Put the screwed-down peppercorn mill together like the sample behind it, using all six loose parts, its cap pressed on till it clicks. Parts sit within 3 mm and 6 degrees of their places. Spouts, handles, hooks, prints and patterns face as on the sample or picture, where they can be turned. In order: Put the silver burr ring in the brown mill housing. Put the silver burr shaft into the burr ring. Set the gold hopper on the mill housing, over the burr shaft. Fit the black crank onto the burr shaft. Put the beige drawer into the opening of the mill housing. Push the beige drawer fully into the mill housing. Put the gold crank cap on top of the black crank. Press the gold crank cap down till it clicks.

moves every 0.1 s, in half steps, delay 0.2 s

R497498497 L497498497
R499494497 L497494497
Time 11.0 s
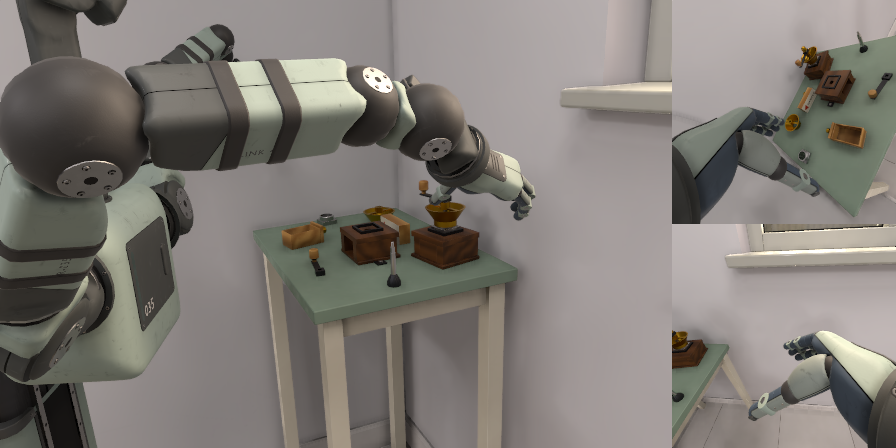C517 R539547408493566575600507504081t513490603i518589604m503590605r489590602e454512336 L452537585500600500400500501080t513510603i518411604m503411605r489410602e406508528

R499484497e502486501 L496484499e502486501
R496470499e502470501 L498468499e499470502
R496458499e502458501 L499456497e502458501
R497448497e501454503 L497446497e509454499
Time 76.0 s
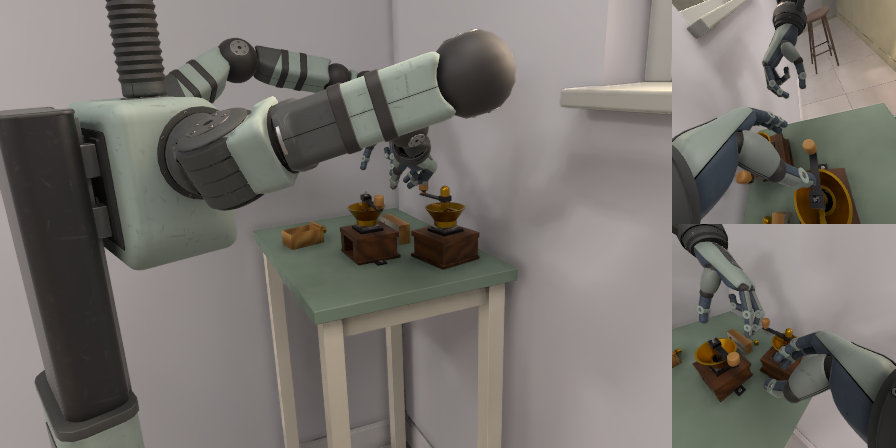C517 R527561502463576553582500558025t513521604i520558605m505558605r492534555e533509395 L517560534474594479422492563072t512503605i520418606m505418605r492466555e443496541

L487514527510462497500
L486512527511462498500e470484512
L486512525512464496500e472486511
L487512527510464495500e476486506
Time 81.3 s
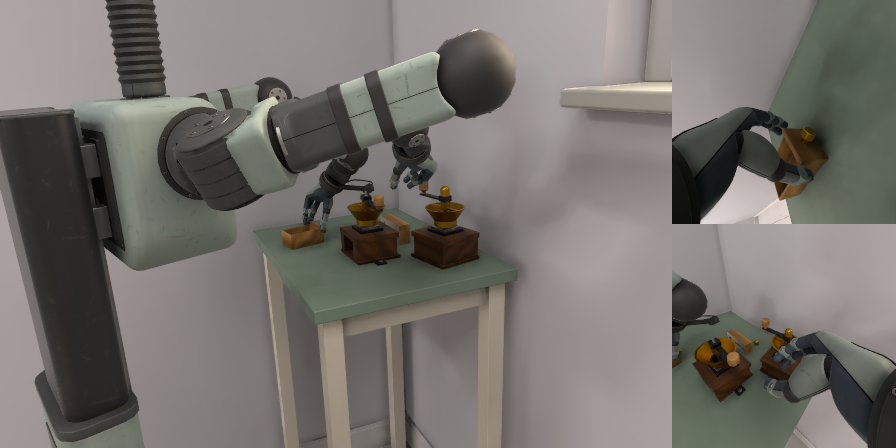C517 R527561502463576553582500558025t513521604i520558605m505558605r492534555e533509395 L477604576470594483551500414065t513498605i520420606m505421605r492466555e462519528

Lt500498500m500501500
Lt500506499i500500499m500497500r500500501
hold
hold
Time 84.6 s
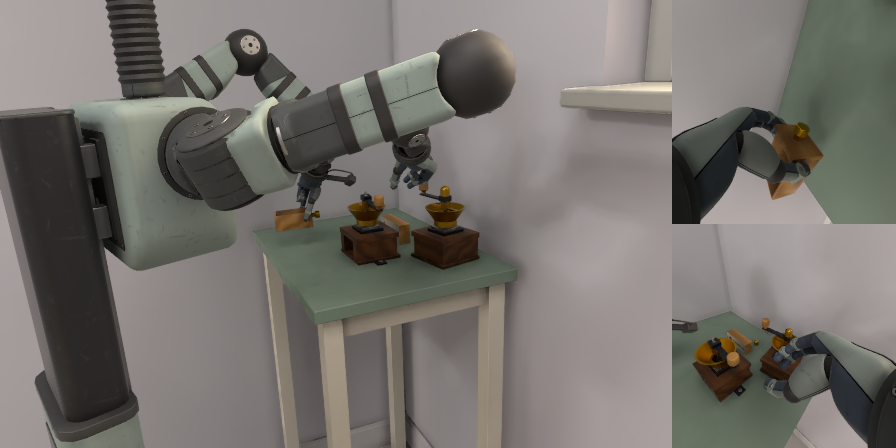C517 R527561502463576553582500558025t513521604i520558605m505558605r492534555e533510395 L473592568468595497504498400051t513492604i520428605m505428605r492464547e450492530

L486498480499538497500
L486498480499538497500
L486498480499538497500
L484498479499538497500
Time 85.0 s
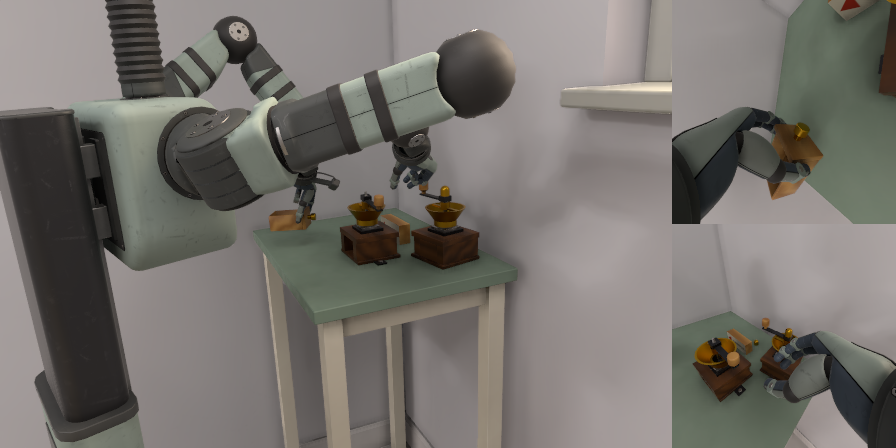C517 R527561502463576553582500558025t513521604i520558605m505558605r492534555e533510395 L471592564470595505476498403051t513492604i520428605m505428605r492464547e445487530

L484498479499538497500
L486498480499536497500
L486498480499538497500e471490521
L486498480499538497500e465492525
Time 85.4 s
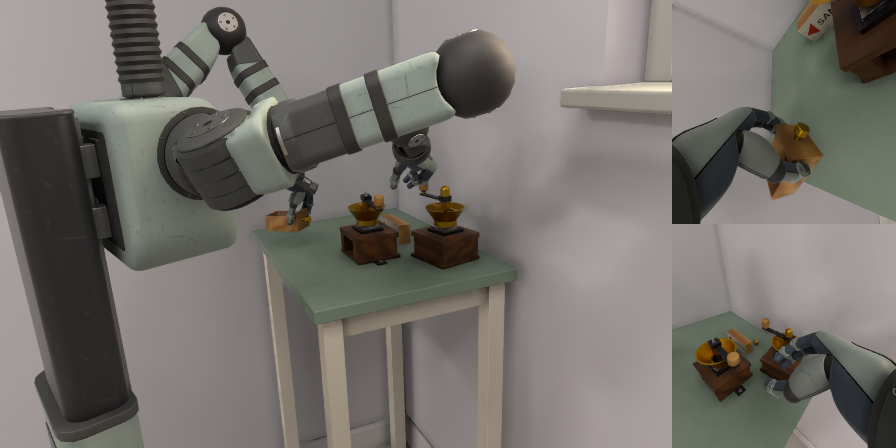C517 R527561502463576553582500558025t513521604i520558605m505558605r492534555e533510395 L468592560474596513450498413051t513492604i520428605m505428605r492464547e440483531

L486500480499538497500e462494526
L489498479498538499500e460496527
L489498479498538499500
L493498480498538499500
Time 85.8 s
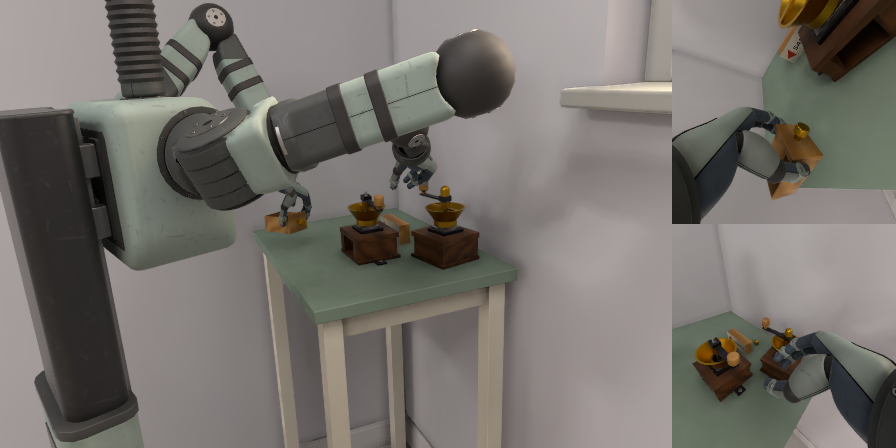C517 R527561502463576552582500558025t513521604i520558605m505558605r492534555e533509395 L466591556481596519428499431051t513492604i520428605m505428605r492464547e432481536

L495498479497538497500
L495498479496538499500t500481498
L498498478498538499500
L500498478498538499500
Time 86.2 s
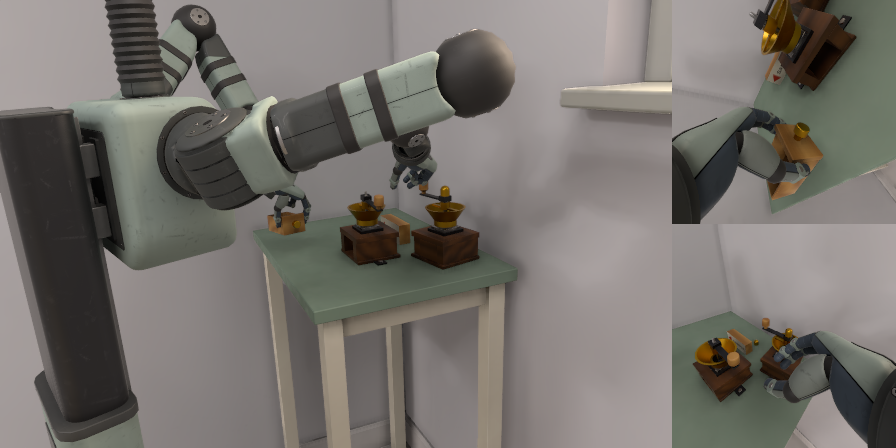C517 R527561502463576553582500558025t513521604i520558605m505558605r492534555e533509395 L466591551487597522412499453051t513492604i520428605m505428605r492464547e420482544

L501498479497538501500
L504498478497540501500
L506498479497540501500
L506498479497540501500
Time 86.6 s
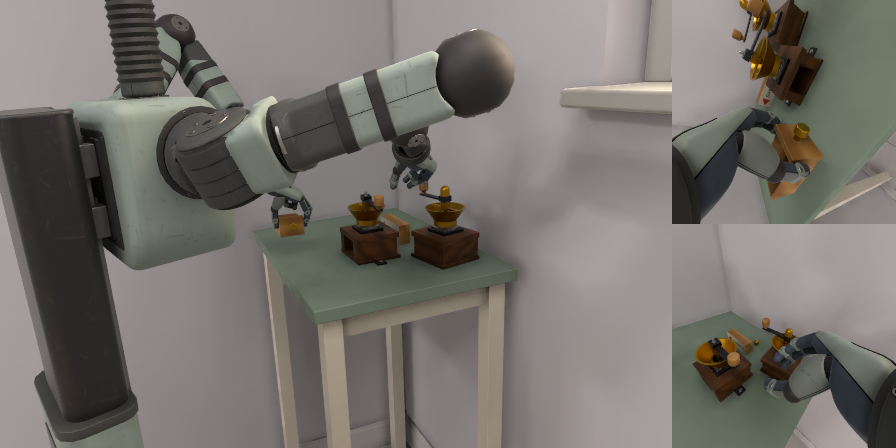C517 R527561502463576552582500558025t513521604i520558605m505558605r492534555e533509395 L466591547493597523402498479051t512492605i520428605m505428605r492464547e408485550

L506498479498538499500
L506498479498538499500
L506498479497538501500
L506498479497540501500
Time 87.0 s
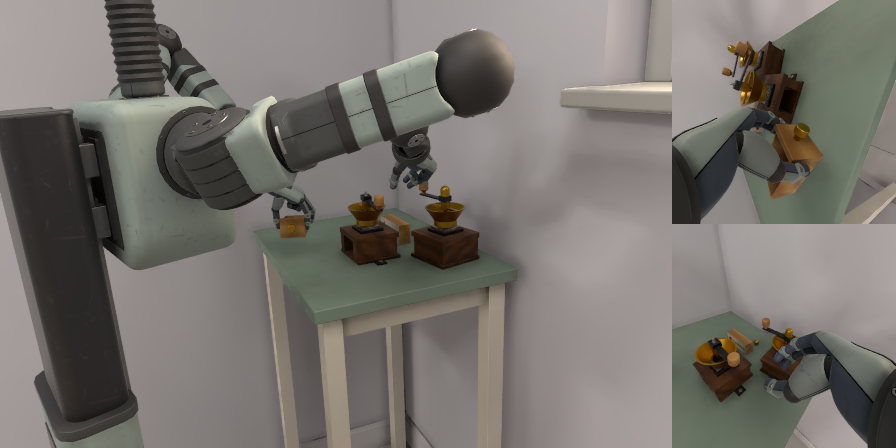C517 R527561502463577552582500558025t513521604i520558605m505558605r492534555e533509395 L468591543500597523400498508051t512492605i520428605m505428605r492464547e400489554

L506498479497538501500
L506498479497538501500
L506498479497538501500
L506498479498538499500e506510507
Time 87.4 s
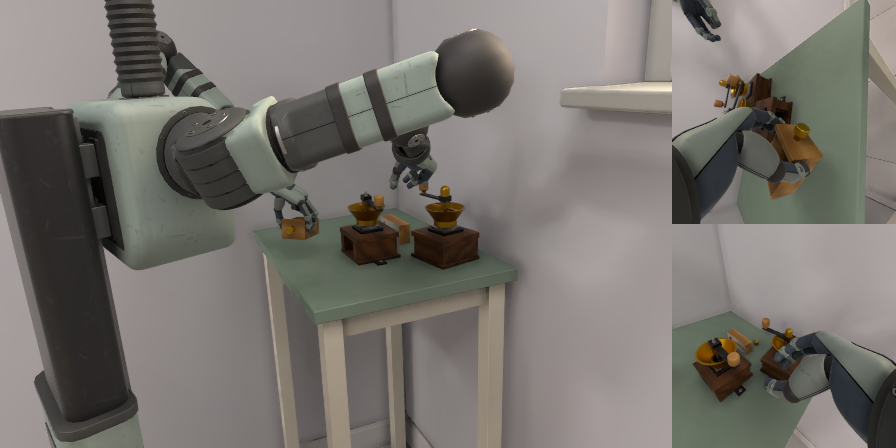C517 R527561502463577552582500558025t513521604i520558605m505558605r492534555e533509395 L470590539505598520407497535051t512492605i520428605m505428605r492464547e399491555

L506498479498538499500e509510505
L508498479497538501500
L506498479497538501500
L506498479497540501500
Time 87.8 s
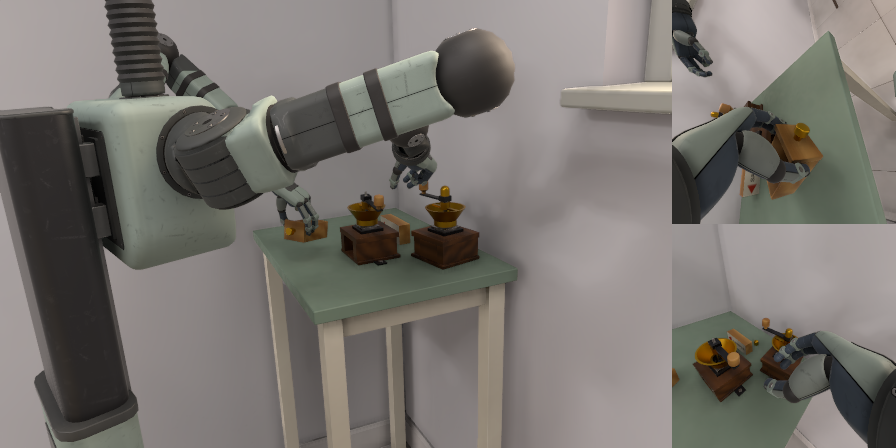C517 R527561502463577552582500558025t513521604i520558605m505558605r492534555e533510395 L472590534510598516420498560051t512492605i520428605m505428605r492464547e401492555

L505498481497538501500
L509506482497536501500
L515520484498532499500
L517530489498524499500
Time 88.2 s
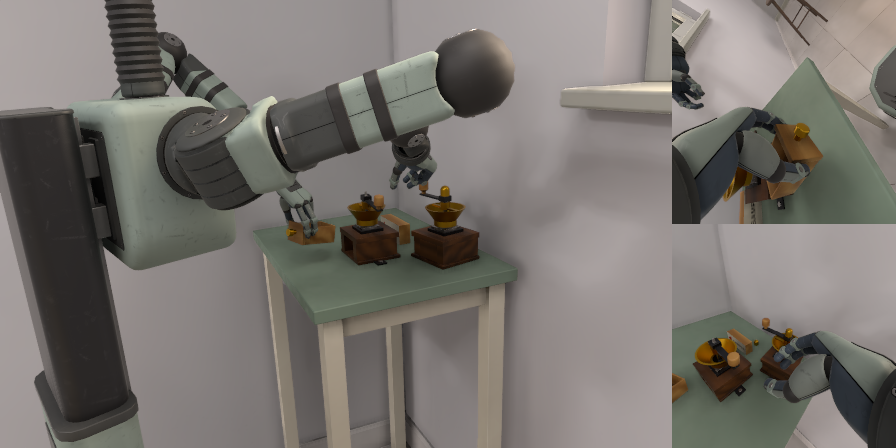C517 R527561502463577552582500558025t513521604i520558605m505558605r492534555e533509395 L474590530513598511440499580051t512492605i520428605m505428605r492464547e407492555

L516534497500512500500
L512528502
L506514502
L500504500
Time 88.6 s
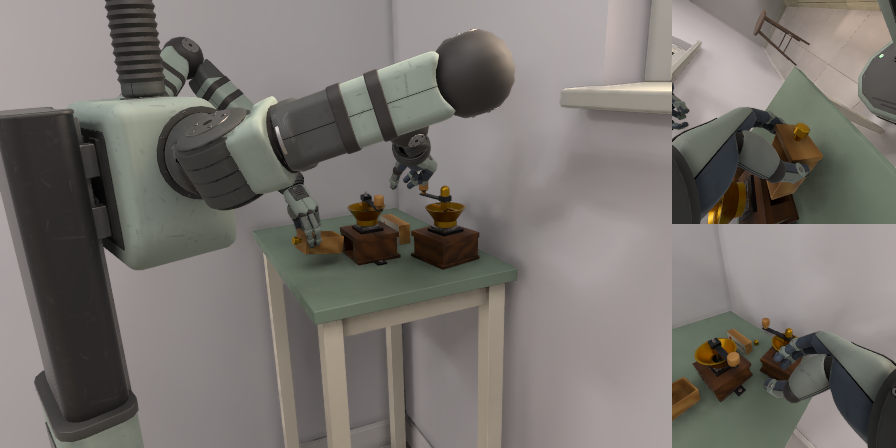C517 R527561502463577552582500558025t513521604i520558605m505558605r492534555e533509395 L477597529514599509452499588051t512492605i520428605m505428605r492464547e415496556

hold
hold
hold
hold
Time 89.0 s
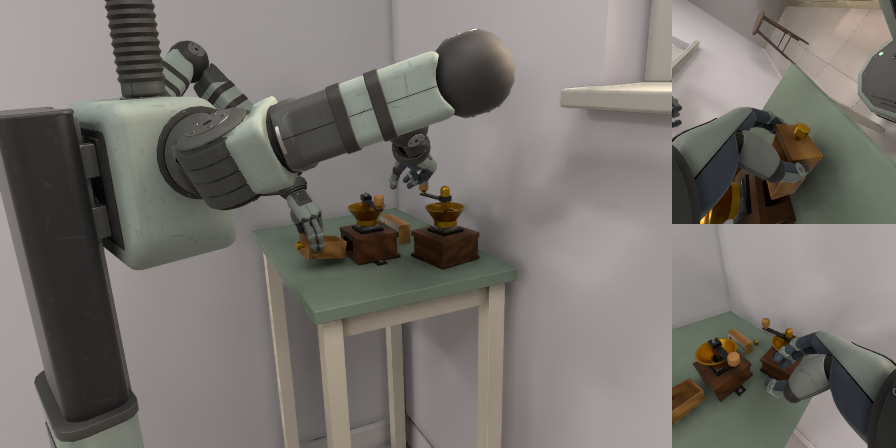C517 R527561502463577553582500558025t513521604i520558605m505558605r492534555e533509395 L478598529515599509452499588051t512492605i520428605m505428605r492464547e416497556

hold
L506504502501500498500
L512508507503498497500
L517506506
L514500503
L510494497
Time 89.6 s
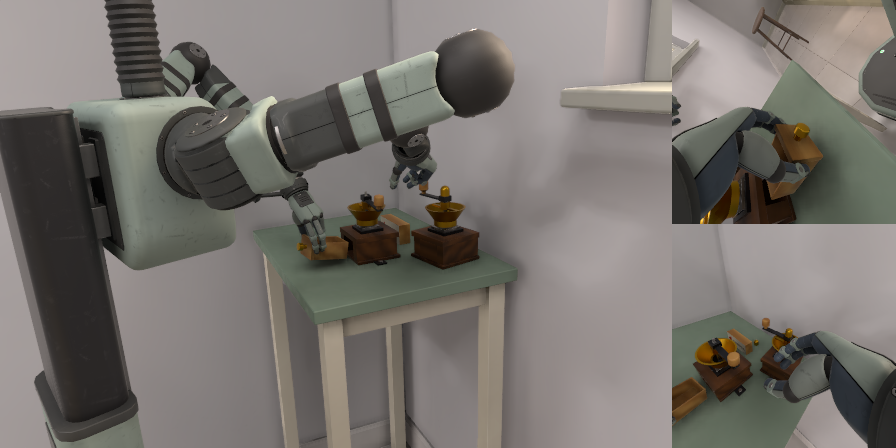C517 R527561502463577552582500558025t513521604i520558605m505558605r492534555e533509395 L480599530516598510451499587051t512492605i520428605m505428605r492464547e417498556

L505492493501500498500
L501496496502502494500
L498502499503506493500
L499506504504508491500
